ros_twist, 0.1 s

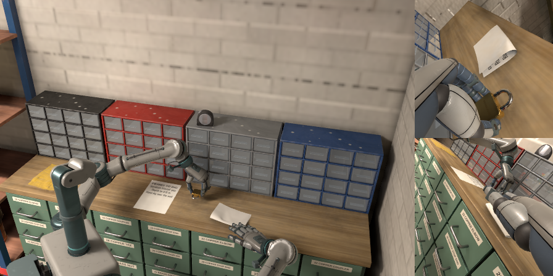R 569 -173 1044, -7 39 -92, 10 92 38, 26, tips 55 104 75, 27 140 92, 4 150 97, -18 142 92, -40 120 82. L 626 205 1050, -1 0 -100, -59 81 1, 35, tips 15 -18 122, 21 -67 123, 3 -67 123, -13 -60 120, -28 -62 108. Camera -149 -976 2152, 49 71 -51, 82 -57 0

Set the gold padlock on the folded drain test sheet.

right_twist: {linear: {x: 0.000, y: 0.000, z: 0.000}, angular: {x: 0.00, y: 0.00, z: 0.00}}
right_gripper: {position: 0.026}
right_thumb: {thumb_x: 0.000, thumb_y: 0.000, thumb_z: 0.000}
right_index: {index_x: 0.000, index_y: 0.000, index_z: 0.000}
right_middle: {middle_x: 0.000, middle_y: 0.000, middle_z: 0.000}
right_ring: {ring_x: 0.000, ring_y: 0.000, ring_z: 0.000}
right_little: {little_x: 0.000, little_y: 0.000, little_z: 0.000}
left_twist: {linear: {x: 0.084, y: -0.198, z: 0.013}, angular: {x: 0.00, y: 0.00, z: 0.00}}
left_gripper: {position: 0.020}
left_thumb: {thumb_x: 0.000, thumb_y: 0.000, thumb_z: 0.000}
left_index: {index_x: 0.000, index_y: 0.000, index_z: 0.000}
left_middle: {middle_x: 0.000, middle_y: 0.000, middle_z: 0.000}
left_ring: {ring_x: 0.000, ring_y: 0.000, ring_z: 0.000}
left_little: {little_x: 0.000, little_y: 0.000, little_z: 0.000}
